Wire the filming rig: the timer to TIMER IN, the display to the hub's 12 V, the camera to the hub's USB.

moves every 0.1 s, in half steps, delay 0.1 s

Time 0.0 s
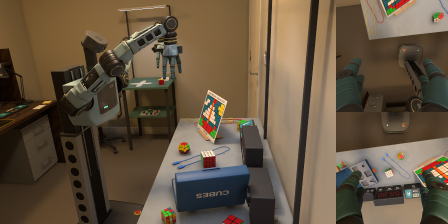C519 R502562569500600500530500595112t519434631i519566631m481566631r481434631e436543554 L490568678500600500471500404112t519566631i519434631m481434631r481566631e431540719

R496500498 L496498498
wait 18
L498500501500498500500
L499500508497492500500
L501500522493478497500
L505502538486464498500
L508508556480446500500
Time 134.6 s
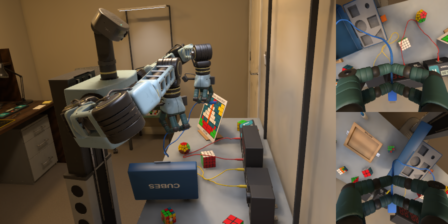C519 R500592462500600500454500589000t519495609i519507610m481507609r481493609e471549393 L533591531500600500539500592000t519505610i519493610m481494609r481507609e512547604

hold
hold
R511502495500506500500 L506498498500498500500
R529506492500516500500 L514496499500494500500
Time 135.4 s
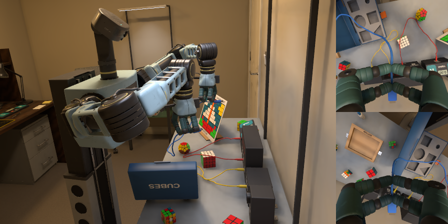C519 R514595460497600500476500597000t519495609i519507610m481507609r481493609e475551396 L541590532499600500532500595000t519505610i519493610m481494609r481507609e513546603

R617532474500558503500t500506495i500490492m500492494r500508494 L564492506500480497500t500495496i500508494m500506496
R606542475498554501500t500507494i500489491m500491493r500509493 L558492505500482497500t500494495i500509493m500507495r500493495
R584564479498544501500t500508494i500488490m500490492r500510492 L544492503500486497500t500493495i500510492m500508494r500492494
R560586484498530501500t500508493i500487489m500489491r500511491 L531494502499490498500t500494495i500509493m500507495r500493495
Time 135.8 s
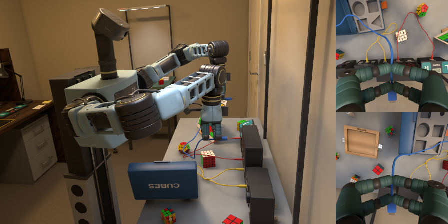C519 R533602456494600500507500600000t519495609i519507610m481506609r481493609e482554402 L551589533500600500521500598000t519505610i519493610m481494609r481507609e515546600

R535610490500518503500 L516496501499494498500t500495496i500508494m500505496r500494496
R519622492500510503500 Li500507495r500495496
R510630493500506503500
R506632495498504501500
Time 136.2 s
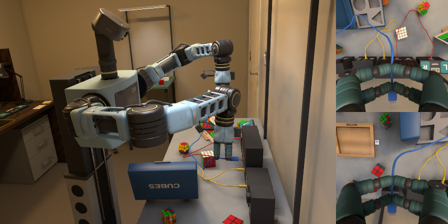C519 R538619454492600500515501599000t519495609i519507609m481506609r481493609e484560404 L554589534500600500519501598000t519505610i519493610m481494609r481507609e516546599

R505630496498504501500
R506626495498504501500
R505618496
R506610498500500500500
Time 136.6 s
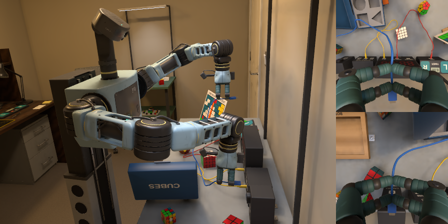C519 R540641454490599500518502598000t519495609i519507609m481506609r481493609e486570406 L554589534500600499519500598000t519505610i519493610m481494609r481507609e516546599

R506598498
R506586498
R504570499
R503556498
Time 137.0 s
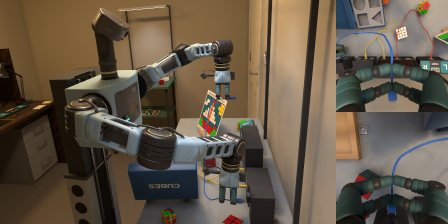C519 R541658453489599500518502598000t519495609i519507609m481506609r481493609e488579410 L554589534500600499519500598000t519505610i519493610m481494609r481507609e516546599

R502540499
R500526500
R500512500t500506495i500490493m500492494r500508494
R499504498t500504497i500493495m500495496r500505496
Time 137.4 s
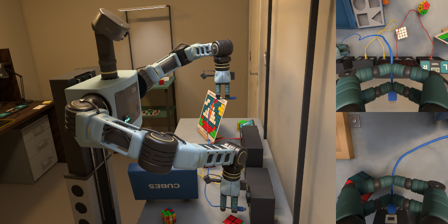C519 R542665453489599500518502598000t519495609i519507609m481506609r481493609e488583413 L554589534500600499519500598000t519505610i519493610m481494609r481507609e516546599

hold
hold
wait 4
R502500499
R505500496
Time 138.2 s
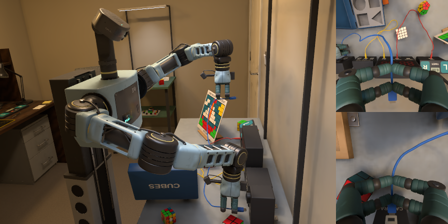C519 R542665453490599500518502598000t519495609i519507610m481506609r481493609e488583413 L554589534500600499519500598000t519505610i519493610m481494609r481507609e516546599

R509498496501500502500
R513498493
R515498494
R516498495
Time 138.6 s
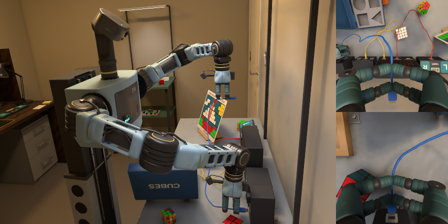C519 R544665453489599500518502598000t519495609i519507610m481506609r481493609e489583414 L554589534500600499519500598000t519505610i519493610m481494609r481507609e516546599

R516498495
R516498495r500506496
R518498494t500506496i500491494m500493495r500507495 L499498498
R523500494t500507495i500490493m500492494r500508494
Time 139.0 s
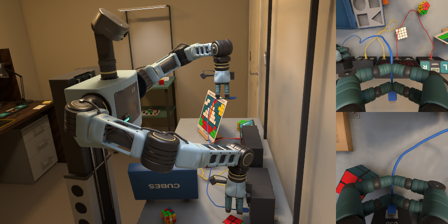C519 R546665452489599501518502598000t519495609i519507610m481507609r481493609e490584416 L553589534500600499519500598000t519505610i519493610m481494609r481507609e516546599

R521500495t500507494i500489491m500491492r500510492
R518498494t500508493i500488490m500490491r500511491
Ri500487489m500489491r500512490
hold
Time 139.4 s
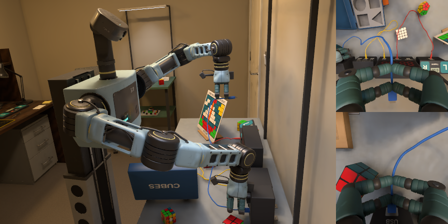C519 R547665452489599500518502598000t519495609i519507609m481506609r481493609e491584418 L553588534500600499519500598000t519505610i519493610m481494609r481507609e516546599

hold
hold
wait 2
R512500496
R506500498
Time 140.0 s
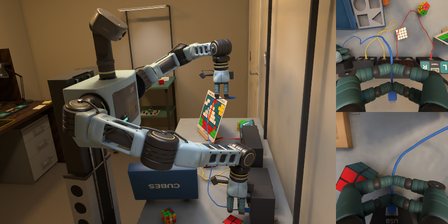C519 R547665452489599500518502598000t519495609i519507609m481506609r481493609e491584418 L553588534500600499519500598000t519505610i519493610m481494609r481507609e516546599

R500500497
R494500499
hold
hold
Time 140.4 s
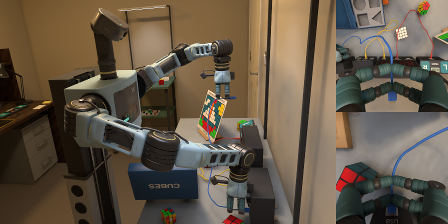C519 R547665452489599500518501598000t519495609i519507609m481506609r481493609e490584416 L554589534500600499519500598000t519505610i519493610m481494609r481507609e516546599

hold
hold
Rt500507494i500489491m500491492r500510492
Rt500505496i500492494m500494495r500506495
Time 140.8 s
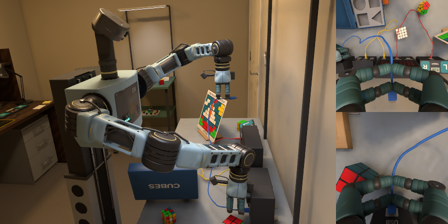C519 R547665452489599500518502598000t519495609i519507609m481506609r481493609e490584416 L554589534500600499519501598000t519505610i519493610m481494609r481507609e516546599

Rt500504497i500493495m500495496r500505496
hold
R496498498
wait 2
R498498497
R499498498t500500498i500498497m500499498r500501498 L496500498
Rt500492500i500506499m500507500r500493500 L495510489
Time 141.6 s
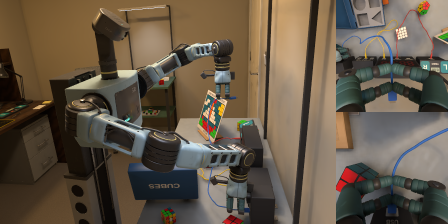C519 R547665452489599500518502598000t519495609i519507609m481507609r481493609e490584416 L554589534500600499519501598000t519505610i519493610m481494609r481507609e516546599

R499498498500500500500t500487500i500512500m500512500r500488500 L491526477501500502500
Rt500488501m500513501r500488501 L487550458502500503500
Rt500492500m500510501 L484572440e530504459
R499492498i500504500m500504500 L479588426502502503500i500508494e536506447
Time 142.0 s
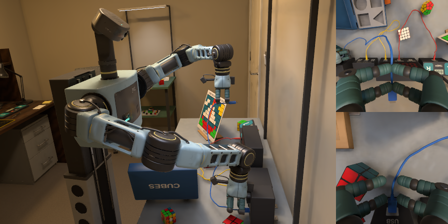C519 R547665452489599500518502598018t519483609i519517609m481517609r481483609e490584416 L552594529499600500519500598000t519505610i519493610m481494609r481507609e517546597

R499482498m500501500 L476596419502502503500t500494495i500509493m500507495r500493495
R499464498 L473602416501502504500t500493495i500510492m500508494r500492494
R497448500500498500500 L473604416501502504500t500492494i500512491m500509493r500491493
R493434493500494500500e499460481 L473604416t500492493i500513490m500510492r500490492
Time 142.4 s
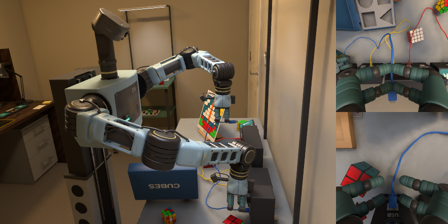C519 R547661451489599500518502598023t519480609i519519609m481520609r481481609e490582416 L549611515496600502520498598000t519505610i519493610m481494609r481507609e524548587

R484424485499486498500 L473604416500502503500t500491493i500514489m500511491r500489491
R472416468500476497500 L475604414500502503500
R457412454501464494500 L475604414501502504500
R446408443501456494500 L475604414
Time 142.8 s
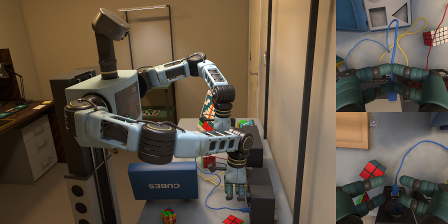C519 R545648448491600499508502600023t519480609i519519609m481520609r481480609e488575410 L545629501494600504521498598000t519505610i519493610m481494609r481507609e530554573

R442406436503450493500 L475604414500502503500
R439404436503448493500 L477602418500502503500
R439406436503448493500 L481600422
R440410437504450495500 L490592435500500500500
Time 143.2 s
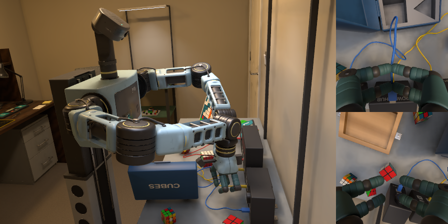C519 R534631436497600498476501597023t519480609i519519609m481520609r481480609e474565393 L541649485490599505522497598000t519505610i519493610m481494609r481507609e533567552

R446416443502454496500 L502580452500500500500
R457434454502462496500 L517566468
R469452468502472499500 L525554484
R481474484 L526540496
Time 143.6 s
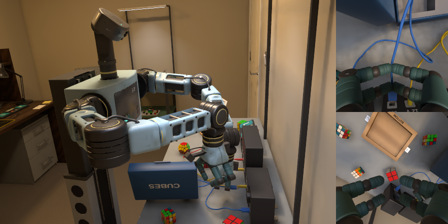C519 R526619427501600500453500589023t519480609i519519609m481520609r481480609e462561385 L543662478490599506522497597000t519505610i519493610m481494609r481507609e531576542

L520528500
L511514502t500492493i500512490m500509492r500490492
Lt500495496i500508494m500506496r500494495
L501500502i500507495m500505496r500495496
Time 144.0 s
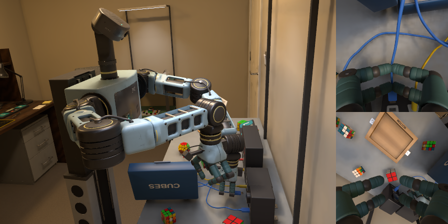C519 R526617426500600500451500587023t519480609i519519609m481520609r481480609e461561385 L546665477490599505522497598000t519505610i519493610m481494609r481507609e530578541

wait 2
R500498503
hold
R501498504
R502498506 L499498506
hold
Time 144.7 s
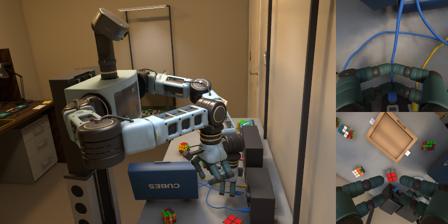C519 R526617426500600500451500587023t519480609i519519609m481520609r481480609e461561385 L546665477490599505522497598000t519505610i519493610m481494609r481507609e530578541

hold
hold
hold
L502498499498500501500
L506498498
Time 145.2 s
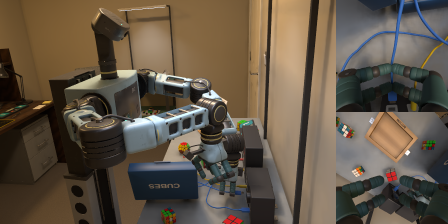C519 R526617427500600500451500587023t519480609i519519609m481520609r481480609e462561385 L546665478490599505522497598000t519505610i519493610m481494609r481507609e530578541

L510498497
L515498497498500501500
L518498497
L518498497
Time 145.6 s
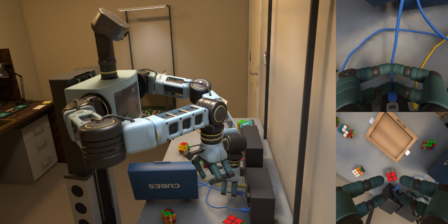C519 R526617427500600500451500587023t519480609i519519609m481520609r481480609e462561385 L548665477489599504522498598000t519505610i519493610m481494609r481507609e529579540

L519498499
L519498499
L522498499r500494496
L526498498500500500500t500494496i500509494m500507495r500493495
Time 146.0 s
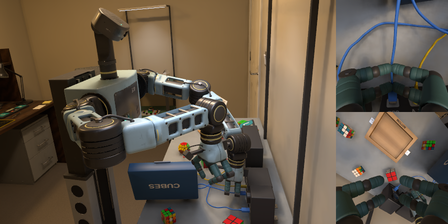C519 R526617427500600500451500587023t519480609i519519609m481520609r481480609e462561385 L550665476489599504522498598000t519505610i519493610m481494609r481507609e529580538

L526500498t500493494i500510492m500508494r500492493
L523500498i500511491m500509493r500491492
Lt500492493i500513490m500510492r500489491
Lt500491493i500514489m500511491r500488490
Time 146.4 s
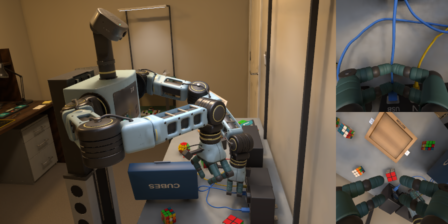C519 R525617427500600500451500587023t519480609i519519609m481520609r481480609e462561385 L552665476489599504522498597000t519505610i519493610m481494609r481508609e528581537

hold
hold
L513500501
L507500503
L501500504
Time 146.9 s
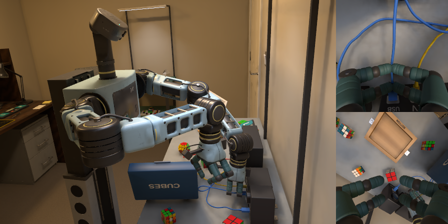C519 R525617427500600500451500587023t519480609i519519609m481520609r481480609e462561385 L552665476489599504522498598000t519505610i519493610m481494609r481508609e528581537

L496500505
L495500504
hold
hold
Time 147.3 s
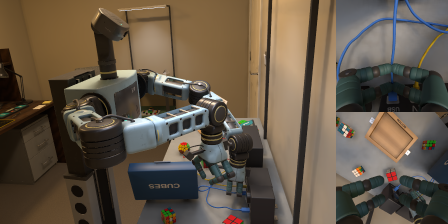C519 R526617426500600500451500587023t519480609i519519609m481520609r481480609e462561385 L552665476489599504522498598000t519505610i519493610m481494609r481507609e529580538

hold
L498498504t500493493i500511490m500509492r500490491
L500498503t500501497i500502495m500500496r500499496
Lt500511499i500491499m500490500r500508499
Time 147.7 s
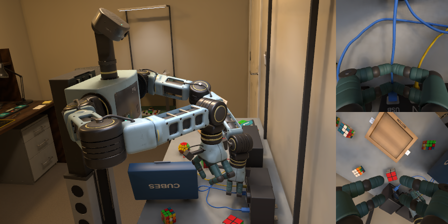C519 R526617427500600500451500587023t519480609i519519609m481520609r481480609e462561385 L552665476489599504522498598000t519505609i519493609m481494608r481507609e529580538

R497498507t500505500i500495500m500495500r500505500 Lt500514500i500487500m500487501r500512500
R498498518500494500500 Lt500513501m500486502r500513501
R497498537500488500500t500505500i500495500m500495500r500505500 L500498503t500506501m500492501r500510502
R496496570500478500500t500505500i500495500m500495500r500505500 L497490502r500504501
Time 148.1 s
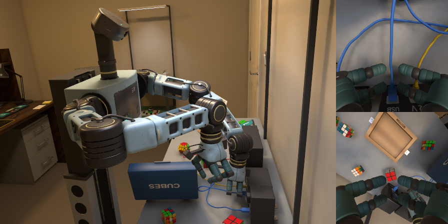C519 R526617428500600500450500586015t519484609i519516609m481516609r481484609e462561385 L552665476489599504522498598020t519519609i519482609m481482609r481518608e529580538

R495496600500470500500t500505500i500495500m500495500r500505500 L497478502i500499500r500500501
R495494622500462500500t500505500i500495500m500495500r500505500e564488545 L495460504r500499500
R493496633500460500500t500505500i500495500m500495500r500505500 L495442506500502500500m500501500
R491496637500458500500t500505500i500495500m500495500r500505500 L496426518499506498500e514448529
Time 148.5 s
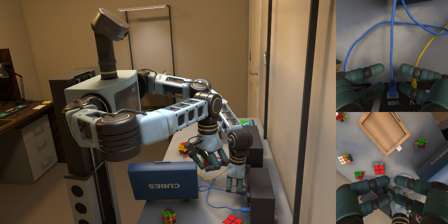C519 R526616445500600500435500576004t519490609i519511609m481511609r481489609e470560390 L552661476489599504522498598023t519519609i519480609m481480609r481520609e529578539

R484500638500456500500t500505500i500495500m500495500r500505500 L496416532499510498500e516440545
R473508633502456499500t500501500i500499500m500499500r500501500 L499410557498516497500
R459518628502458499500t500503498i500496497m500496497r500504497 L501410580498522497500
R447526625502458499500i500496498m500497498r500503498 L504410598498526497500
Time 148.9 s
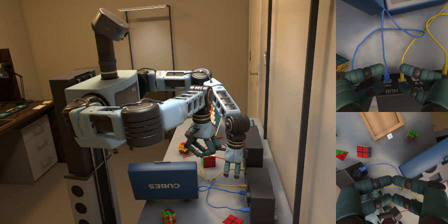C519 R522618470500600499416500554000t519494609i519507610m481507609r481493609e484558404 L552645484492600504530499595023t519519609i519480609m481481609r481520609e533566551

R439532621502460499500t500502499 L507412609499528496500
R434534617503460500500i500497498 L506414611499528496500
R432538614501460502500 L508416613498528497500
R432544601501462502500 L506416611498530497500
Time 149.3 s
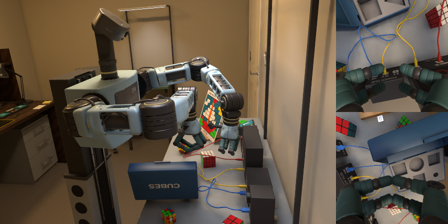C519 R513623488500600499406500535000t519494609i519507609m481506609r481494609e491560414 L553632500495600503544499590023t519519609i519480609m481481609r481520609e532558566

R430554585500468500500 L508416613498530497500
R427568560502476499500i500498498 L506416611498530497500
R425580539503482500500 L506418611499528498500
R425588522503486500500 L507426609499528498500
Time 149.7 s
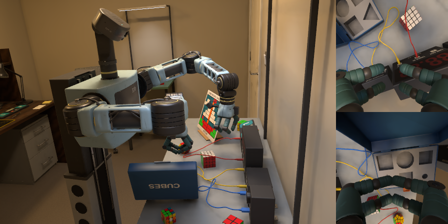C519 R501633502500600499402500518000t519494609i519507609m481506609r481494609e496564427 L554618520498600501559500581023t519519609i519480609m481481609r481520609e526553586

R429592514503488500500t500501498 L508440603499526498500
R443588507502490499500 L505460585499522498500
R457582502t500500499m500498499 L504476564500516497500
R475564496 L503490538
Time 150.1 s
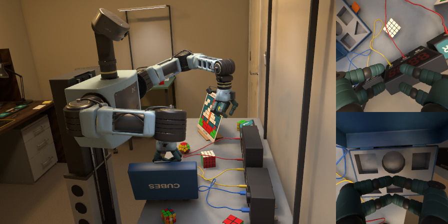C519 R490649505500600500401500511000t519494608i519507609m481506609r481494609e497572432 L556608536500600499570501572023t519519609i519480609m481481609r481520609e517553601

R487546492
R494524495r500502498 L498498504
hold
R497502500
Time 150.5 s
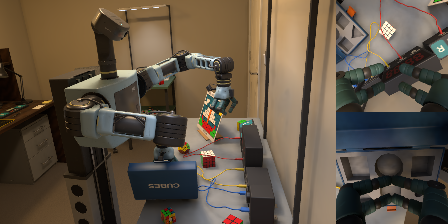C519 R488656504500600500401500510000t519493609i519507609m481506609r481494609e497577433 L556607540500600500572500570023t519519609i519480609m481481609r481520609e515554604

Rm500499499
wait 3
R498500497r500501499
R496500495 L496498495
R496500495
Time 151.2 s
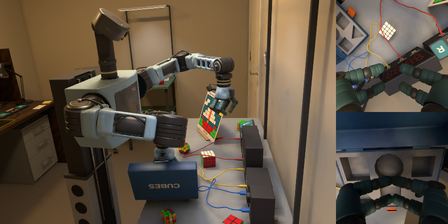C519 R488656504500600500401500510000t519493609i519507609m481507609r481494609e497577433 L556607540500600500571500570023t519519609i519480609m481481609r481520609e515554604

L496498495
Rr500502499
hold
hold
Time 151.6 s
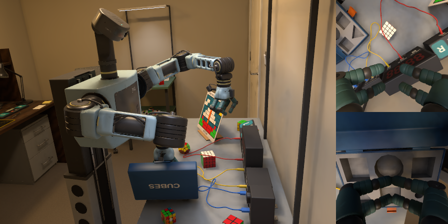C519 R488656504500600500401500510000t519493609i519507609m481507609r481493609e497577432 L556607539500600500571500570023t519519609i519480609m481481609r481520609e515554604

R500514493500498500500
R502530486
R505548479500496500500
R507558475500496500500m500498499e495518494
R505556479500496500500
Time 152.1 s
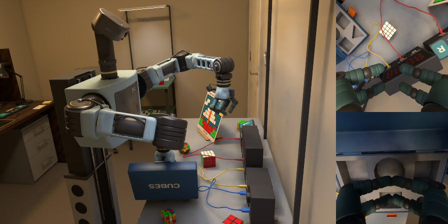C519 R488661502500600500400500509000t519493609i519507609m481507609r481494609e497578431 L556607539500600500571500570023t519519609i519480609m481481609r481520609e515554604

R502546486
R500534493
R498526497
R502516499
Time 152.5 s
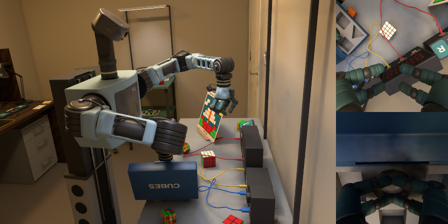C519 R489669500500600500400500507000t519493609i519507609m481507609r481493609e496582431 L556607539500600500571500570023t519519609i519480609m481481609r481520609e515554604

R509506496500502500500
R521504492500504500500t500502499i500497498m500496498r500503498
R532502489500506500500t500505497i500492494m500492494r500507495 L499500498
R539502486500508500500t500507495i500489491m500489491r500510492
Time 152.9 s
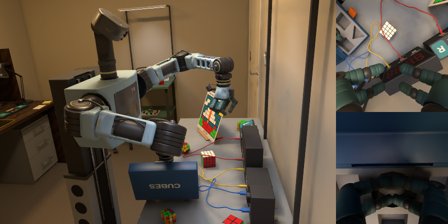C519 R491671499500600500400500508000t519494608i519506609m481506609r481495608e496582431 L556607539500600500571500570023t519519609i519480609m481481609r481520609e515554604

R544502486500510500500
R545502484500510500500t500507496i500489492
R547502483500510500500
R547502483501510502500
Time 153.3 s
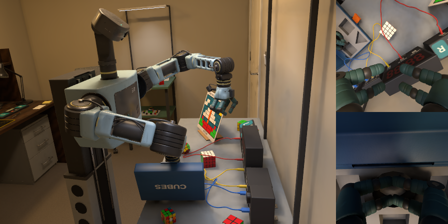C519 R497671498501600500401501513000t519495607i519506608m481506608r481496607e495582429 L556607539500600500571500570023t519519609i519480609m481481609r481520609e515554604

R547502483501510502500
R547502483500510500500r500509494
R547502483500510500500
R547502483500510500500
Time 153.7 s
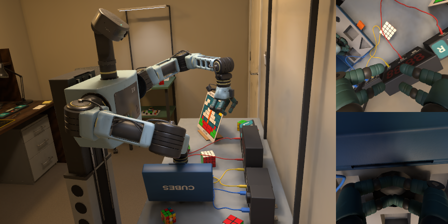C519 R505671495500600500402500518000t519495608i519506608m481506608r481496607e495582427 L556607539500600500571500570023t519519609i519480609m481481609r481520609e515554604

R545502484498510501500
R543502484498508501500
R541502485500508500500
R532502487
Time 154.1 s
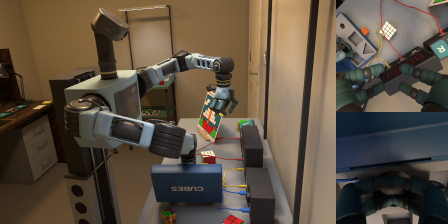C519 R514671493501600500403501523000t519495608i519506608m481506608r481496607e495582427 L556607539500600500571500570023t519519609i519480609m481481609r481520609e515554604

R523502491500506500500
R513502493
hold
hold
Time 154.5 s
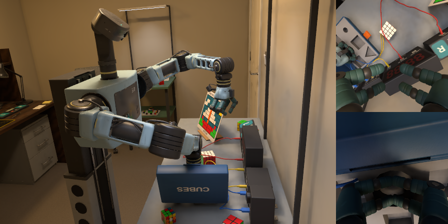C519 R517671492501600500403501526000t519495608i519506608m481506608r481496607e495582427 L556607539500600500571500570023t519519609i519480609m481481609r481520609e515554604

hold
R505502496
R510502493500502503500
R516502491
R519502489500504503500
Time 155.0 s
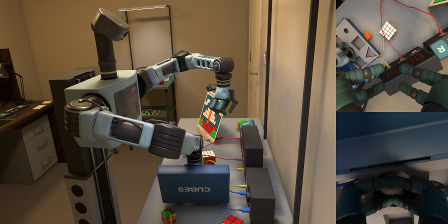C519 R518671491501600500403501526000t519495608i519506608m481506608r481496607e495582427 L556607539500600500571500570023t519519609i519480609m481481609r481520609e515554604

R522502489
R523502488500506500500
R519504489
R516502491
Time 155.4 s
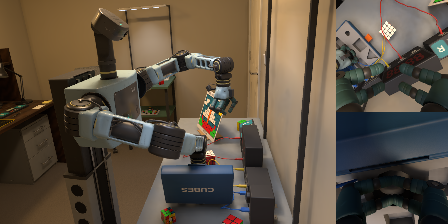C519 R522671490501600500404501528000t519496608i519506609m481506608r481496607e495582426 L556607539500600500571500570023t519519609i519480609m481481609r481520609e515554604

R510496493
R504486495
R500466500e504476499
R493442507m500489492r500509493
